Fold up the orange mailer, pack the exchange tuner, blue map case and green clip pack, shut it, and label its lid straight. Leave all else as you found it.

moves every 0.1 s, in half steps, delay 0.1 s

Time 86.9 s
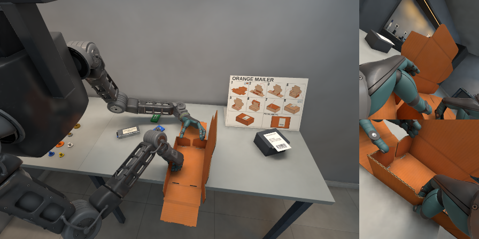C541 R485685382478597509597523494000t518539622i522551622m504551622r488549619e421641303 L508665410480521404404518523087t515504625i521402626m504402625r489401621e408644458

L496508501500500497500
L496512501499500493500r497501500
L496514501499500493500
L496514501499500496500
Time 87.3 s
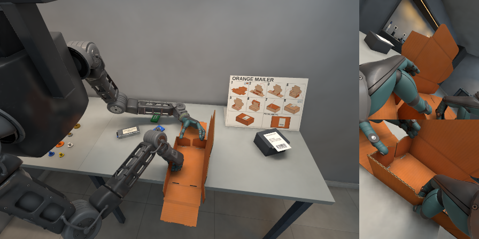C541 R485685382477597509597523494000t518539622i522551622m504551622r488549619e421641303 L508666410481521404405523523087t516504625i521402626m504402625r489402621e408645457

hold
Rr500500501 Lr496501501
L496510498t497501499r495501501
Lt496501499
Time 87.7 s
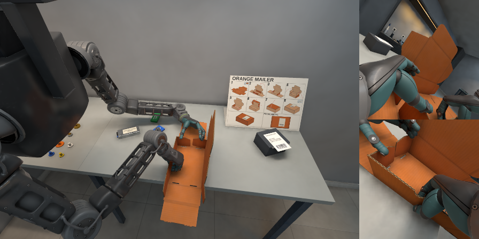C541 R485685382477597509597523494000t518539622i522551622m504551622r488549620e421641303 L508667410482521404406524523086t518503625i521402626m504402625r489401621e408645456

Rt501522490i498491496m500497498r500501500 Lt496502499
R496510501t500506498i499498499m500499499r500500499 Lt495502499r494501500
R494506500t500498500i500501500m500502500r500501500
R494502500t501497500i501504501m500504501r500503500 Lt494502500
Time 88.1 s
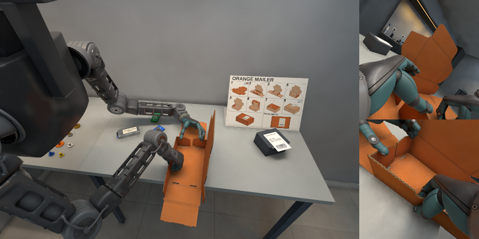C541 R485685382477597509597523494000t517537623i521551622m504551622r488550620e421641303 L508666410482521404406525523087t517504624i521402626m504402625r489402621e408645456

R494498500t500494500i502508501m500509501r500510501 Lt494502500r494501500
R496496501t499479501i502525503m500524503r500525501 Lt493502500
R496482498t498470501i501537502m500534502r500530502 Lt493501499
R495444494t498476501i500542500m501533502r500525501e513494491 L497512500t495498500m500501500r497500500
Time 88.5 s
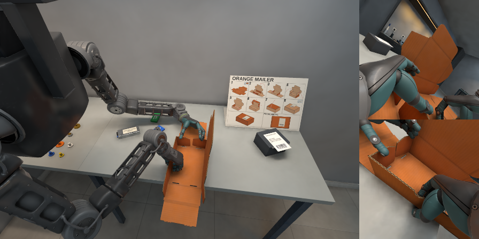C541 R484684382476597509597524494025t517524624i523564623m504565623r488566621e421641303 L508666410482521404406524523088t517505625i521402626m504402625r488402621e408645456

R492414483501500501500i497536496m501528499r500516500e518490484 Lt497491501i500504501m500503500r499500500
R491404473508502506500i498506499m500507500r499508499e511492479 Lt498483502i500508501m500505500
R491418464517504512500i499491502m499497501e511488462 Li500508501m500505500
R493446457523506519500i500486503m499492501e505490446 Lt498492500i500504500m500502500r498500501
